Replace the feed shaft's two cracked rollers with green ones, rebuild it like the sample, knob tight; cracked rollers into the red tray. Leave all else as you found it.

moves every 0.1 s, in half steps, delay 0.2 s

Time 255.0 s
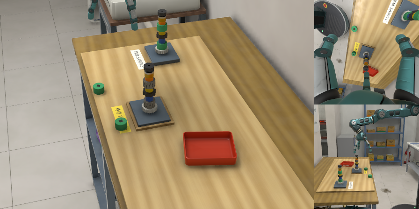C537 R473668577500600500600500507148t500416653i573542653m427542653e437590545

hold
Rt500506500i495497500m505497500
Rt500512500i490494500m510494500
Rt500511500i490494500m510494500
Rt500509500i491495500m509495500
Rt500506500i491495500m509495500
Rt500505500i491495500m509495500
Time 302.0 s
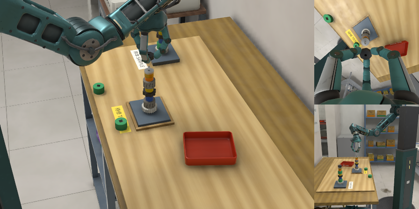C537 R496679538500600500566500425025t500477652i517510652m483510651e456640484

R505502460498538500500i493494496
R505502460500536500500i493494496
R505504460500536500500i493494496m505497498
R505508460500538500500i493494496
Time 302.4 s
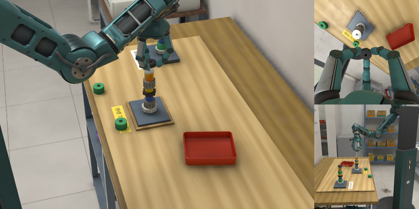C537 R497680529500600500542500409025t500477652i517510652m483510651e453646477

R507514461500538500500i493494496
R505530460500536500500i494494497
R505552462498534500500i494494497
R506578468498528500500i494494497
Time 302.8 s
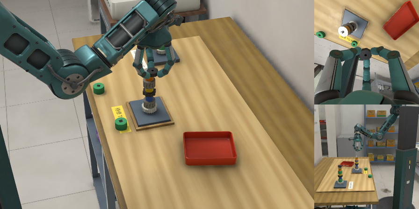C537 R498682520500600500514500401025t500477652i517510652m483510651e448652471

R504596476500522500500i494494496
R502604484500514500500t500507497i493493496
R502606492500506498500t500509497i492492496m507496497
R501602496500502498500t500510496i490492495m508495496
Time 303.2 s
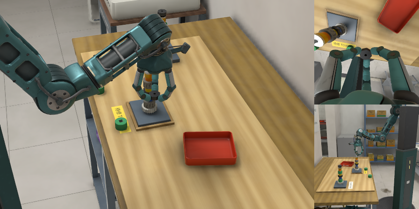C537 R499700513499600500494500400025t500477652i517510652m483510651e441657465

R498590500i490491494m509494496
R500564500i490491494
R500540500i490491494
R500518500t500508497i492492496m507496497
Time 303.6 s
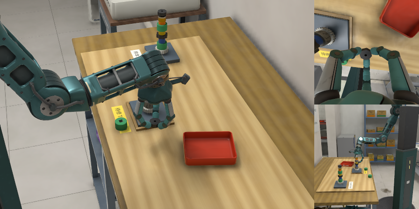C537 R499723513499600500492500400025t500477652i517510652m483510651e440657464

Rt500507497i494494497m504497498
Ri494494497
Ri494493496
R500502500i494493496
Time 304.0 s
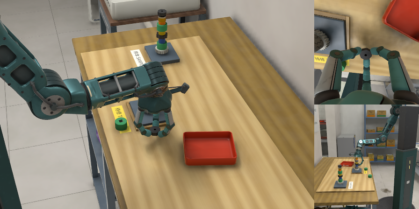C537 R499725513500600500493500400025t500477652i517510652m483510651e440657465

R500510500i494493496
R500518500i494493497
R500520500i494493497
R500520500i494493497
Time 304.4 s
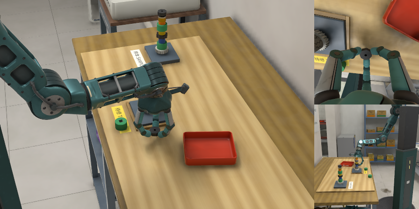C537 R499727513500600500493500400025t500477652i517510652m482510651e441657465

R500514500i494493496
R500508500t500505498i495495498m503498499
R500504500t500502499i498498499m501499499
R500502500500502500500t500499500i501500500m499500500
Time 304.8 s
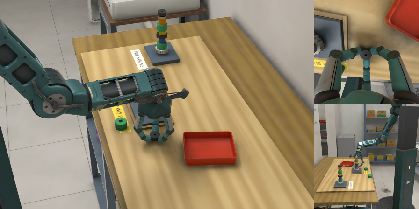C537 R499730513500600500493500400025t500477652i517510652m482510651e442657465

Rt500499500i501501500m499501500
Rt500498500i502501500m498501500
Rt500498500i502501500m498501500
Rt500495500i505503500m496503500
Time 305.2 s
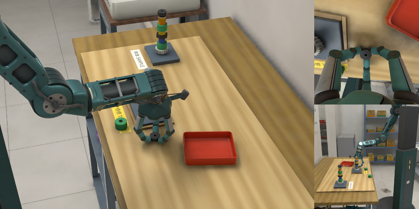C537 R499731513500600500492500400029t500475652i519511652m481511651e442657465

Rt500496500i506503500m495503501
Ri505503500
R500494500t500501501i502501500m498501501
R500480500
